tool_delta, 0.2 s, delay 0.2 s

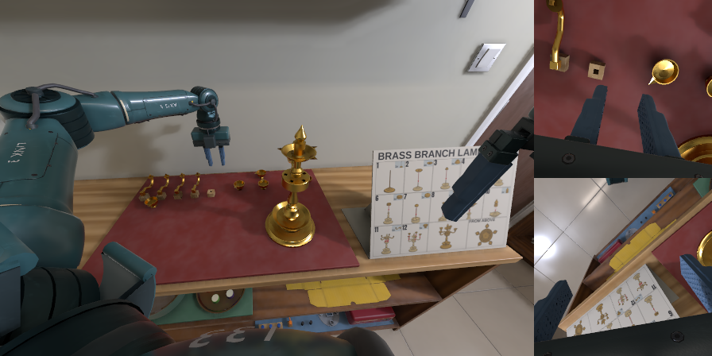R 260 144 110, 0 100 0, -90 0 44, 110. L -177 335 536, 0 100 2, 100 0 9, 33. Base. Head 26 37. Camera 486, 0 60 80, 100 0 0

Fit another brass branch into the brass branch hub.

R500500500 L525420556500498500500 B500500500
